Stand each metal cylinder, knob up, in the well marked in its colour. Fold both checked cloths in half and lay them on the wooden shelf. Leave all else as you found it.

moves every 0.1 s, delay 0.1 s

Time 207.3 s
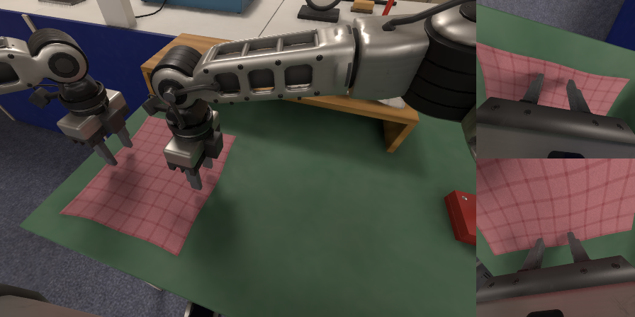C551 R482590317500600500531500595044e551521300 L435591333500600500531500595044e382527285 E511551

R499514500 L499513501500501500500
R499514500 L499513501
R500509500 L500508500
L500504500
R500503500500500500497 L500503500500500500497
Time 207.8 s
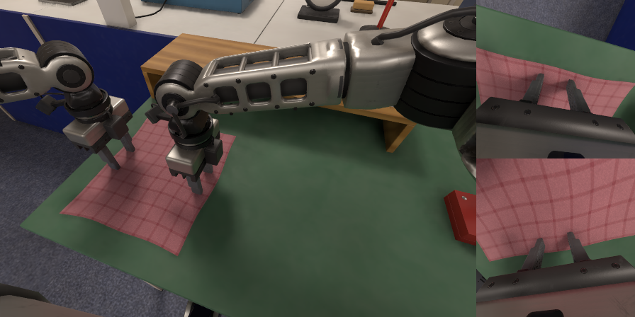C551 R482595317500600500531500595044e550524300 L435595333500600501532500595044e382528285 E511551

hold
hold
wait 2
R500503500500500500490 L500503500499500500490
L499503500
R500503500500500500490 L499503500500500500490
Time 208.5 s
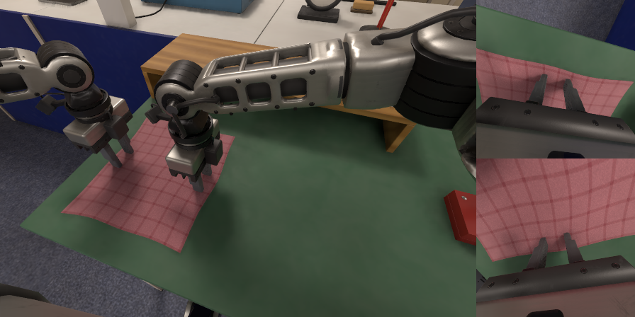C551 R482595317500600500531500595032e550524300 L435595333500600500532500595032e382528286 E511551

hold
R500502501500500500490 L500504499499500500490
R500503501500500500490 L499504500499500500490
R500503501500500500493 L499504500499500500493
R501503500500500499493 L499503499500500500493
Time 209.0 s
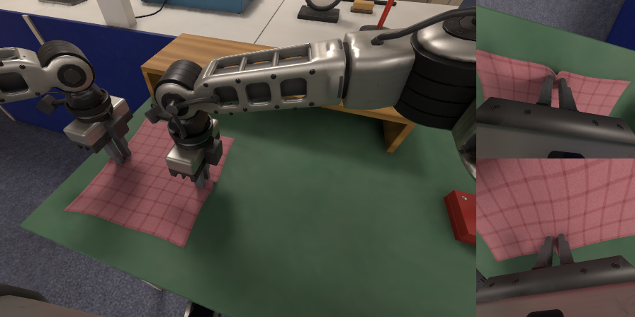C551 R482595317500600500532500595013e550524300 L435595333500600500532500595013e382528286 E511551

R501503500 L499504499
L498504499499500500495
L498504499499500500500
hold
hold
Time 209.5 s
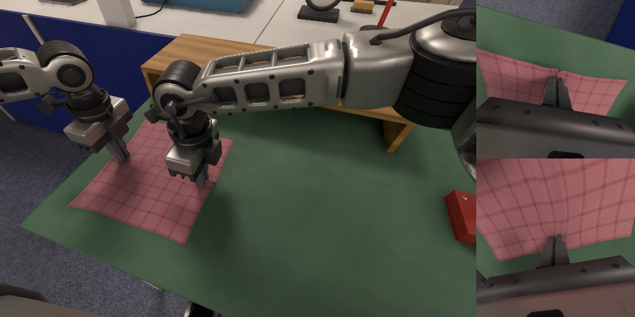C551 R482595317500600500531500595004e550524300 L435595333500600501532499595002e382528285 E511551

R501488500 L498488500
R501471501 L498472500
R500456500500501500495 L499456500
R500448500 L500448499
R501446501500500500500 L500445501
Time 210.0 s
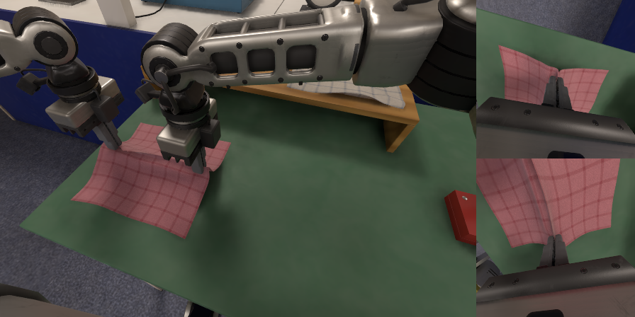C551 R482584317500600500532500595002e551518300 L435584333500600500532500595002e382526284 E511551

R502446502501500500500 L501446502501500500500
R504447505503500500500 L504447505503500500500
R507447509506499500500 L507447509505500499500e507484509
R511449515509499500500 L511449515508500498500e509483511
R514451520512500500500 L514451520511500497500e511482512
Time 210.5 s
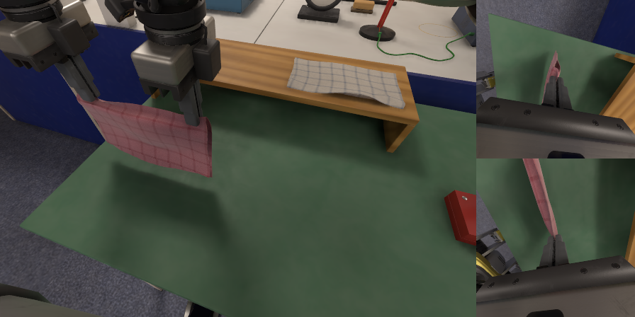C551 R484552320499600507531494595002e553503297 L437552336502600506532494595002e384519287 E511551

R518455527515500500500 L518455526514500497500
R521460533517499500500 L522460532516500496500
R523469540517499499500 L525469540516500496500
R524478546517498499500 L525479547516500496500
R525489551516497499500 L525490551515500496500
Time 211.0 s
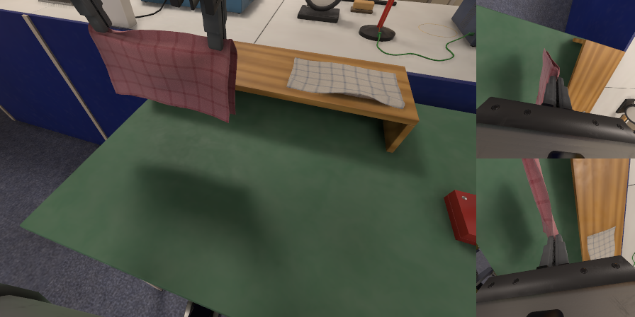C551 R495531337500594534530468590002e560492292 L448531353508595531531468590002e391511295 E511551

R525497552516497500500 L525497552515499496500e519496517
R525501552515497500500 L525501552515499496500
R525502551515497499500 L524502552514500496500
R524502551514498499500 L524504552514500496500
R524503551514498499500 L524504552514499496500
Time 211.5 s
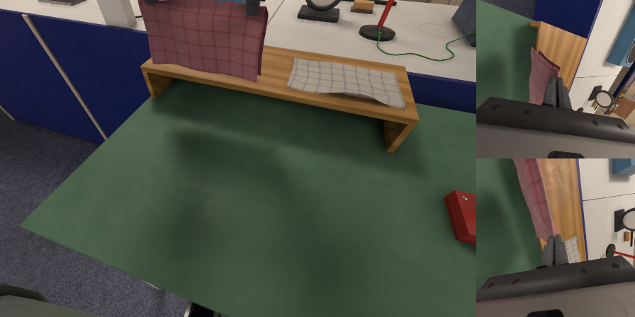C551 R507530362498583556525446580002e568495292 L460529377513584552527446580002e402510305 E511551

R524502551515497499500 L524503552514499496500
R524501551515497499500 L524502552514500497500e528504516
R524502551514497500500 L524502552514500497500e531505516
R523502551514497500500 L524502552514500496500e534507516
R523502550514497499500 L524504551514499496500
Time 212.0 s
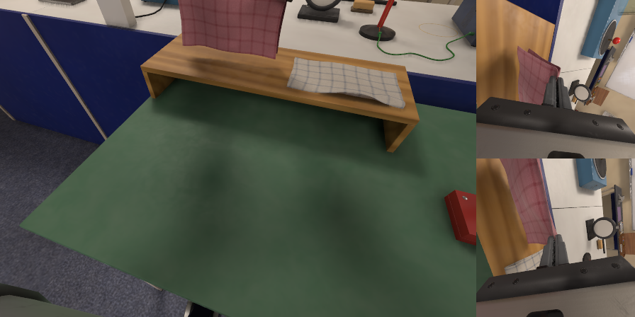C551 R522531392496564577520425564002e570503295 L474530408519567572522426563002e418513314 E511551

R521504546512497500500 L521506546512499497500
R513513526503498503500 L512514526502500501500
R503522503492499505500 L503523504492500504500
R495526487487501505500 L495527488487500504500
R492526480487502503500 L492528480487500504500
